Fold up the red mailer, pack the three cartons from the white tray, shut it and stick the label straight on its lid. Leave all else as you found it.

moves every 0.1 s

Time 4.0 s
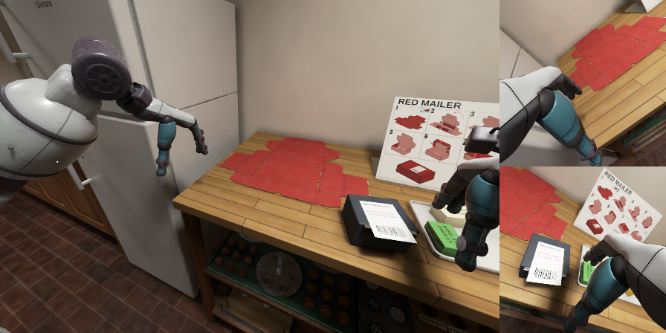C530 R589568310500600499552501585119t521486652i530630654m506630655e652546208 L456564368500600499447499415119t521514652i530370654m506370654e354575313 E532530

hold
Li499500500m500502500
Li497500500m500524498
Li494500500m500554482
Li493500499m502565454
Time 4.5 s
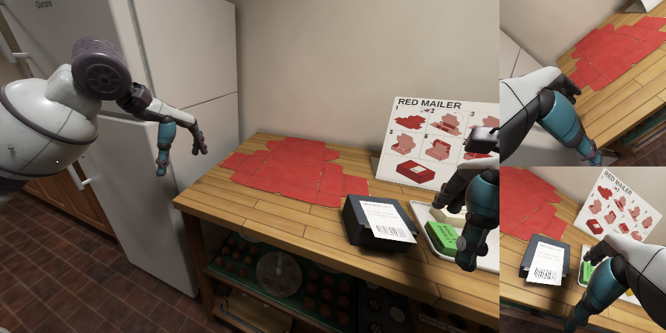C530 R589568310500600499552501585119t521486652i530630654m506630655e652546208 L456564368500600499447499415108t521514652i527370653m505400650e354575313 E532530

Lm503546449
Lm502519465
hold
Lm500501492
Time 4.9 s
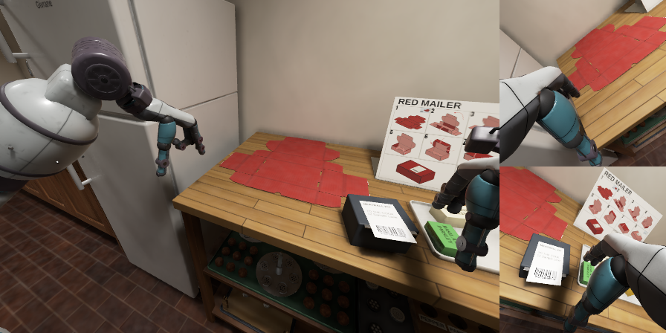C530 R589568310500600499553501585119t521486652i530630654m506630655e652546208 L456564368500600499447499415083t521514652i522374654m508446598e354575313 E532530

hold
Ri499500500m500498500
Ri497500500m500476498
Ri494500500m501446482
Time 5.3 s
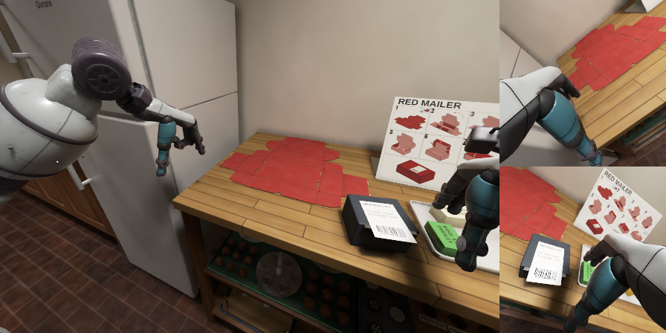C530 R589568310500600499553501585119t521486652i529630654m506622654e652546208 L456564368500600499447499415083t521514652i522374654m508446593e354575313 E532530

Ri493500499m502435454
Rm502454449
Rm502481465
hold
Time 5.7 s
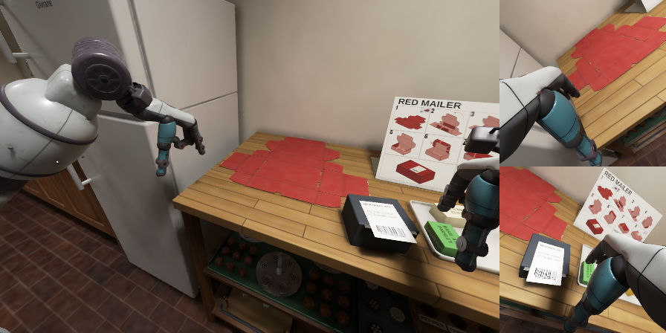C530 R589568310500600499553501585084t521486652i522626654m508555601e652546208 L456564368500600499447499415083t521514652i522374654m508446593e354575313 E532530

Rm500499492
hold
R500498500 L500498500
R500494500e498506504 L500494500e498491498
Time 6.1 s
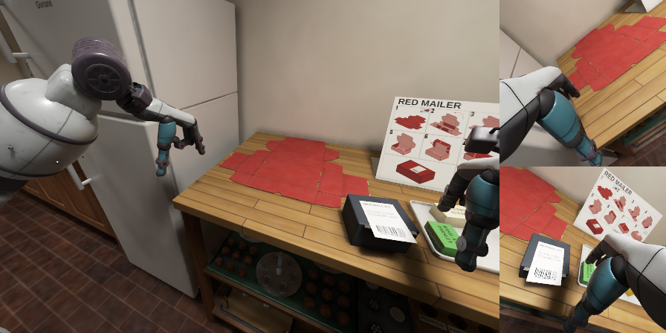C530 R589568310500600499553501585083t521486652i522626654m508554594e652546208 L456564368500600499447499415083t521514652i522374654m508446593e354575313 E532530

R500487500e497507506 L500488500e496483497
R499482500e495503506 L500481499e495475496
R499477499e495496505 L500477499e495471496
R500472500e495491505 L500471500e495466497
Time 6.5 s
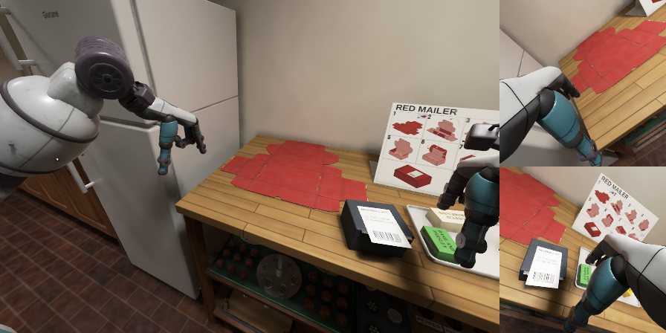C530 R590567312500600499552501585083t521486652i522625654m508554593e652553212 L457564369500600499447499415083t521514652i522374654m508446593e353572314 E532530

R500468500e495489507 L500469500e495463497
R500470500e495487506 L500470500501500500500e495465497
R500472500500500499500e495485504 L500472500e496467497
R500475500e496484502 L500475500e497472497
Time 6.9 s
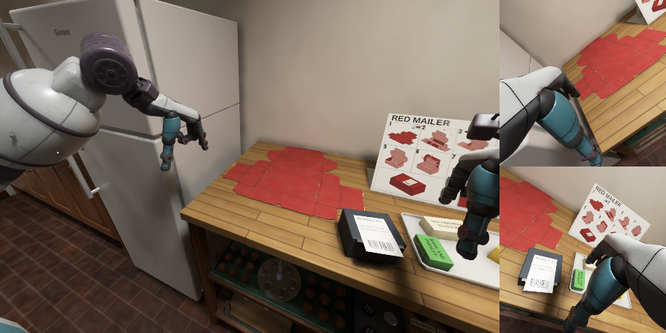C530 R591565314500600500552500585083t521486652i522625654m508554593e651558216 L458562371500600500447500415083t521514652i522374654m508446593e353568315 E532530

R500476500e496484502 L500475500e497472497
R500476500e496484501 L500476500e497473497
R500475500e496483502 L500474500e497470497
R500474500e496482501 L500474500500500499500e497471497
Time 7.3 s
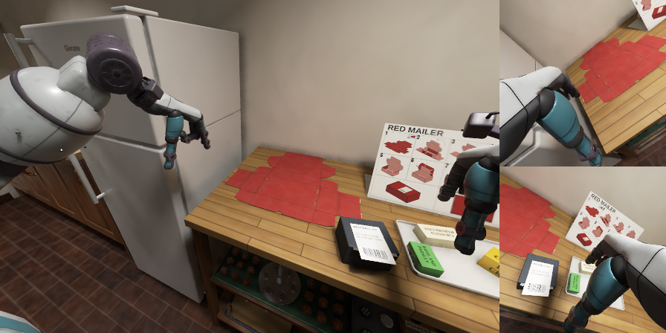C530 R593565316500600500552500585083t521486652i522625654m508554593e650561219 L459562373500600500447500415083t521514652i522374654m508446593e353566316 E532530

R500474500e496482501 L500473500e497470497
R499476500e496482501 L500475500e497471497
R500477500e496483500 L500477500e498472497
R500476500e495483500 L500477500e497472497
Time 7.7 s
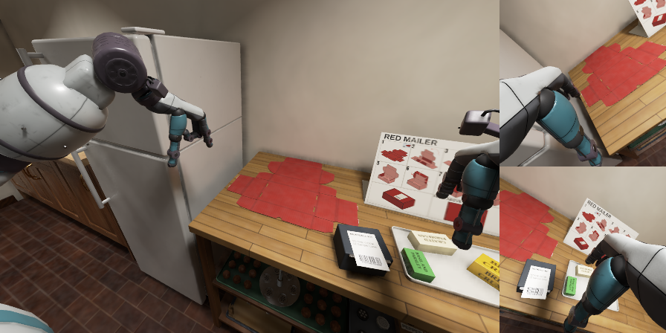C530 R594566318500600500552500585083t521486652i522625654m508554593e650565222 L461562376500600500447500415083t521514652i522374654m508446593e353564317 E532530

R500475500501500500500e495483499 L500476500e497470496
R500478500e494484499 L500477500e497470496
R500481500500500500500e494486499 L500480500e497471496
R500483500e493488499 L500483500e497473495
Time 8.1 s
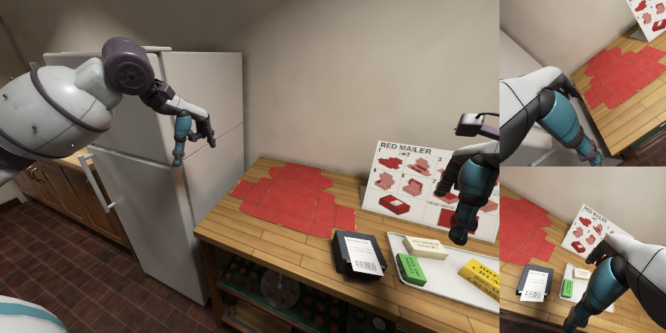C530 R596567321500600500552500585083t521486652i522625654m508554593e650569225 L463564379500600500447500415083t521514652i522374654m508446593e354562319 E532530

R500489501e492491497 L500489501500500500500e497478495
R500497501499500500500e493500499 L500497501499500501500
R501502501e496505501
L501502500
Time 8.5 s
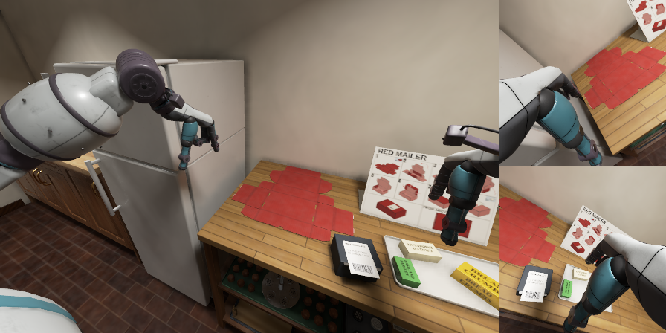C530 R598572324500600499552501585083t521486652i522625654m508554593e649575227 L464569382499600499447499415083t521514652i522374654m508446593e354562320 E532530

hold
hold
R499498499
R499500500t500501501i499498501 L501500499t500499501i500502501
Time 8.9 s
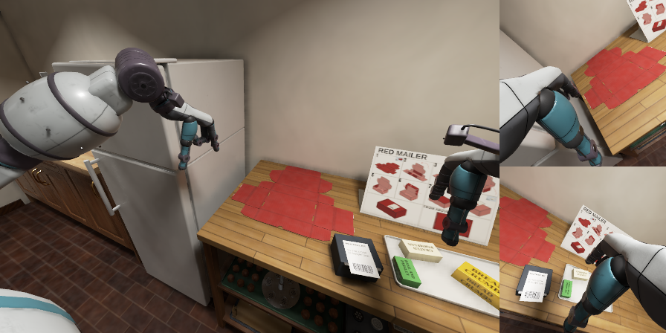C530 R598572324500600499552501585083t521486652i522625654m508554593e649575227 L464568382499600499447499415083t521514652i522374654m508446593e354562320 E532530

R501506507500496500500t500505501i500494500e502497495 L511505497501501499500t500495501i500506500
R503513514500492500500t500508501i500491500e504494490 L521510494501503499500t500492501i500508500e502491504
R505517518500489501500t500510501i500491500e504496489 L528513492501503499500t500490501i500509500e511507512
R506521521500487501500t500511501i500495500e501505492 L534516491501504499500t500489501i500509500e522530522
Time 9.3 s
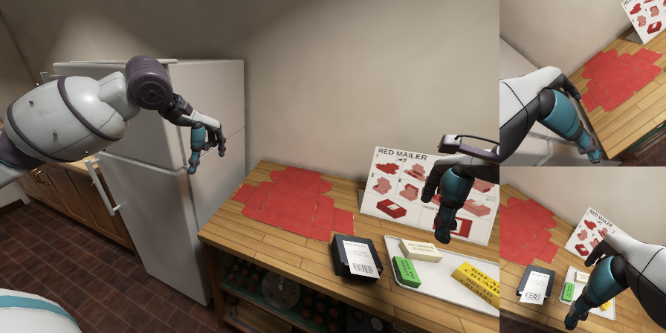C530 R599576329500600499545501590070t521494654i522616654m508554593e650574225 L471572380500600500445500417070t521506654i522384655m508446593e356561322 E532530

R506527527501484501500t500507499i500496500e498514496 L543521489501505498500t500492499i500510500
R506530532501482500500t500505499 L549524487502506498500t500495499i500511497
R507532534501480500500t500502500i500493500m500500499e493524503 L551525486502506498500t500493499i500510491
R507531533501480500500t500500499i500499500e491524505 L551524485502506498500t500491500i500506493
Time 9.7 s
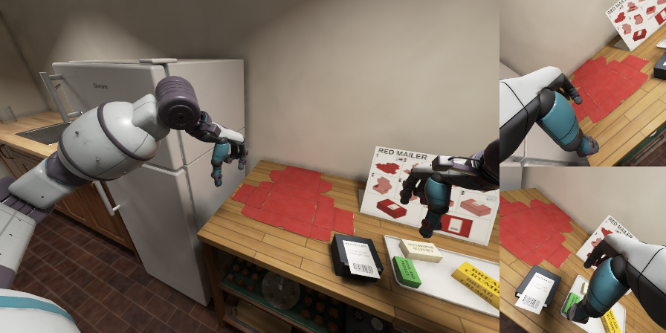C530 R601587340500600498522502598059t522503654i522610655m508554593e648579225 L489580374503600502439504421052t522495653i522399651m508446593e370578332 E532530

R507533532501480501500t500501500i500500501e492521506 L551525485501506498500t500491498i501504492
R507531532502481501500i500503500 L551525485502506498500t501491491i501503494
R507532533502481500500 L550526486502506498500t502491490i500501499
R507532533502481500500t500501500 L550524486502506498500t500493501i500505499m500500498
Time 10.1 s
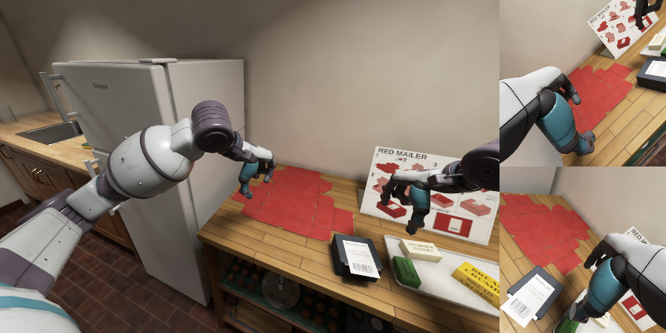C530 R603600353500600499495501600059t522504653i522611655m508554593e645586229 L510590369505600504433507426037t523482646i523403643m508446593e387592340 E532530

R506533533501480500500 L550525486502506498500t499502503i500500499m500500499
R507533532501480501500 L550525486502506498500t500500495
R506531533501481501500 L550525486502506498500t500497495i500501500
R505525526501485500500 L550525485502506498500t500491496i501507500m500500497e545532500
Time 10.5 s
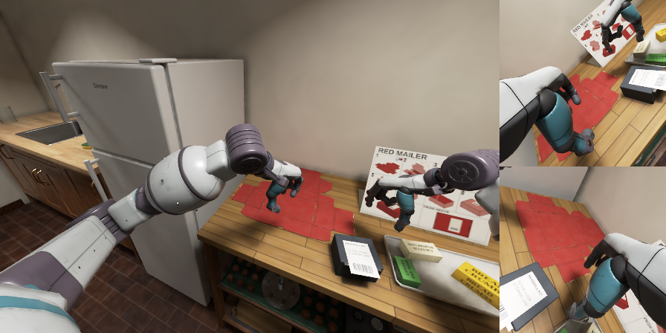C530 R606613366500600499469501595058t522504653i522612655m508554593e640590237 L530600363507600506427509432034t523480644i523405642m508446592e405603344 E532530

R503513514 L550525485502506498500t500501497i500499499m500500501e544532497
L550525485502506497500t500502499i500499500m500500501e542528496
R500499499501500500500 L550524485502506497500t500499499i500501499m500500498e538522497
L550525485502506498500t500501498i500498500m500500501
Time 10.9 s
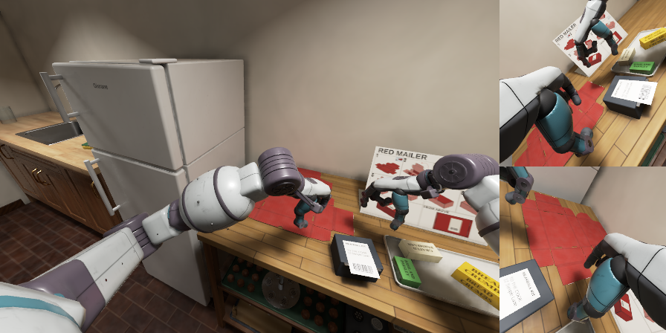C530 R607617369500600499462501592058t522504653i522612655m508554593e638591240 L550610357511599507422513439032t523479642i523407642m508446592e422615343 E532530

L550525486503506498500
L540521489502505498500t500503498
L521511494
hold
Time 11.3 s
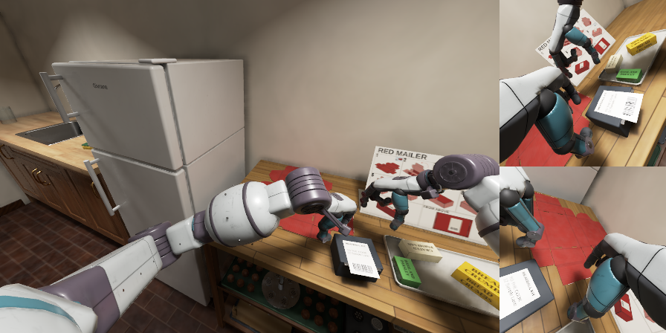C530 R606617369500600499462500592058t522504653i522612655m508554593e638591240 L565618353512599508418515444034t523480640i523404641m508446593e434620341 E532530

hold
hold
hold
hold
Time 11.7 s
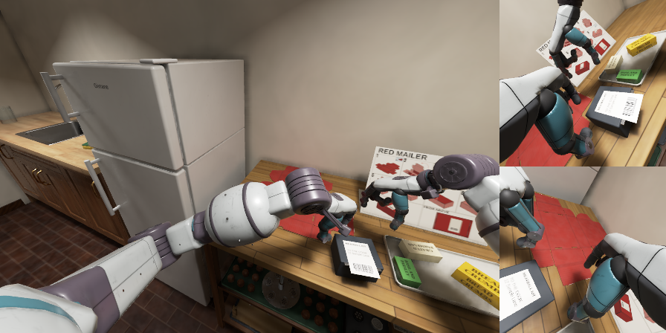C530 R607616369500600500462500592058t522504653i522612655m508554593e638591240 L566618353513599509418516444034t523480640i523404641m508446593e434620341 E532530

R501501500 L501501501
R501500500
hold
hold
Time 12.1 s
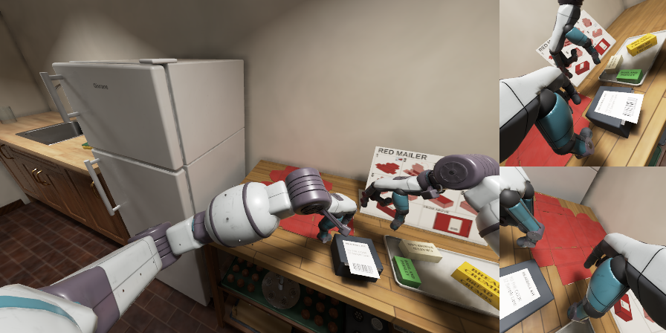C530 R607616369500600500462500592058t522504653i522612655m508554593e638591240 L566618353513599509419516444034t523480640i523404641m508446593e434620341 E532530

B502499504
B509495515
B518490532
R501502502 B528486549
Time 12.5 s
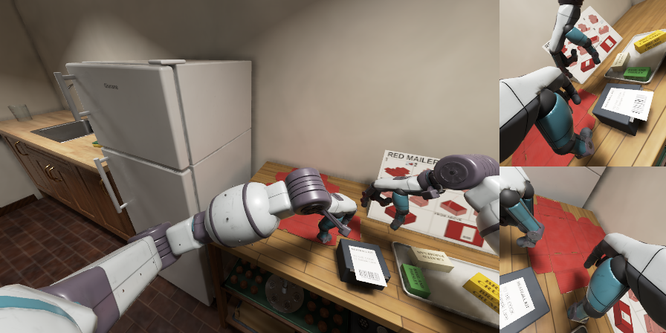C530 R607616370500600500462500592058t522504653i522612655m508554593e638592237 L566618353513599509419516444034t523480640i523404641m508446593e436621342 E532530

B536482562
B541480570
B543479574
B543480574
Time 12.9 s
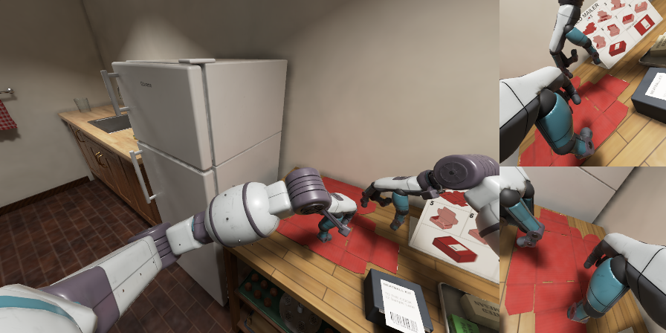C530 R607617369500600500462500592058t522504653i522612655m508554593e636591234 L566618353513599509419516444034t523480640i523404641m508446593e435620341 E532530

B540481569
B533483559
B525487544
B515492527
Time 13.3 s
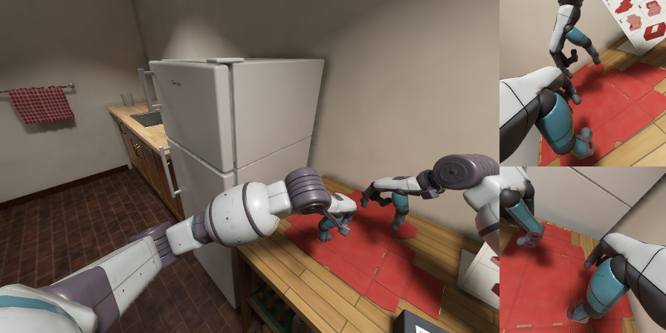C530 R607617369500600499462501592058t522504653i522612655m508554593e637591237 L566619353513599508418515444034t523480640i523404641m508446593e434620340 E532530

B506497511
hold
hold
hold
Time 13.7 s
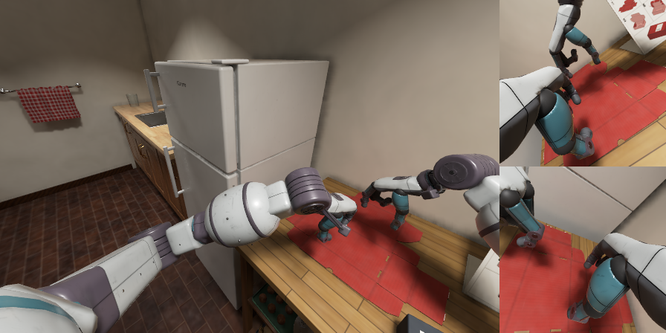C530 R607616369500600500462500592058t522504653i522612655m508554593e639591240 L566618353513599509419516444034t523480640i523404641m508446593e435621341 E532530

hold
hold
hold
hold
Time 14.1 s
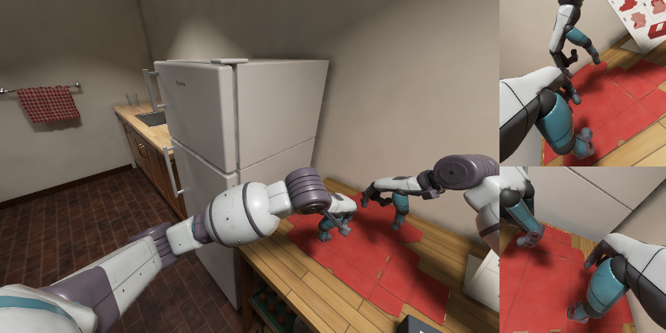C530 R607617369500600500462500592058t522504653i522612655m508554593e638591240 L566618353513599509418516444034t523480640i523404641m508446593e434620341 E532530

hold
E488505
E461516
E427531
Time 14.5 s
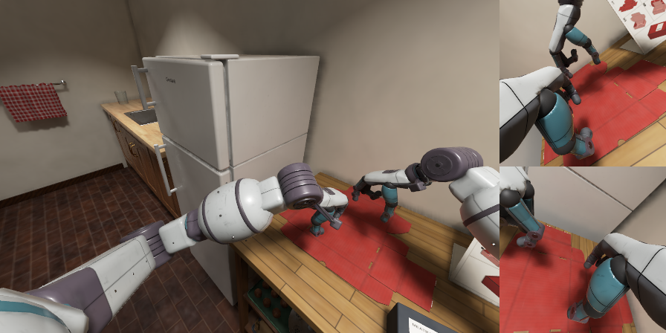C532 R597616376500600500456500590058t522504653i522612655m508554593e637591249 L557618357513599510423516439034t523480640i523404641m508446593e427620336 E528532

E399543
E389548
E400543
E430530
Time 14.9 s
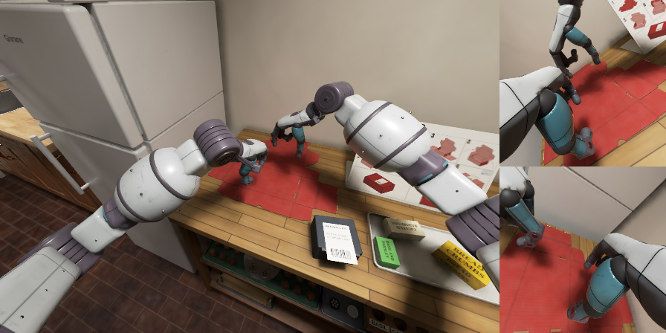C542 R528612404500600500423500563058t522504653i522612655m508554593e617587305 L500614370507599514455516412034t523480640i523404641m508446593e389616298 E504542

hold
hold
hold
hold
hold
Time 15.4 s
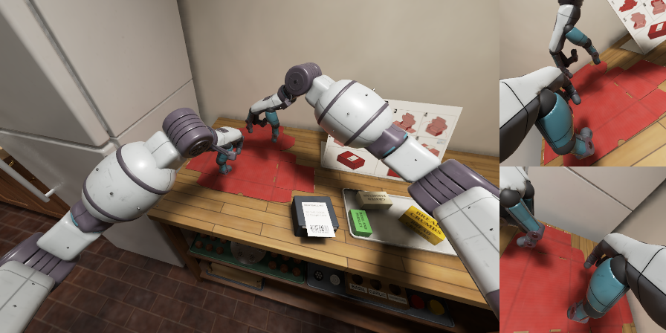C544 R512612406500600500417500556058t522504653i522612655m508554593e610587316 L487613370506599515463516409034t523480640i523404641m508446593e384616288 E498544

hold
R499519498 L500516500
R498538497 L500531499
R497552495 L500543498
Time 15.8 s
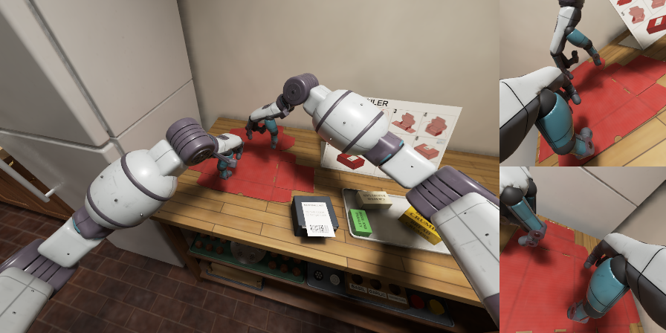C544 R512621406500600499417501556058t522504653i522612655m508554593e610590314 L487621370506599514463515408035t523480640i523404641m508446593e383618285 E498544

R496548497 L499539499
R497547496 L499540499
R497547496501500500500 L499540499
R498538497e500514492 L500540498e498511483
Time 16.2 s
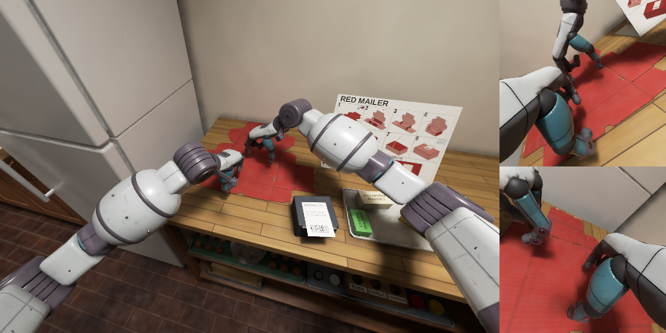C544 R510640404500600500417500556058t522504653i522612655m508554593e609599310 L487637370506599514463516408035t523480640i523404641m508446593e383624277 E498544

R499529499 L500538498e498509485
R501515500 L499525499
hold
R500499500
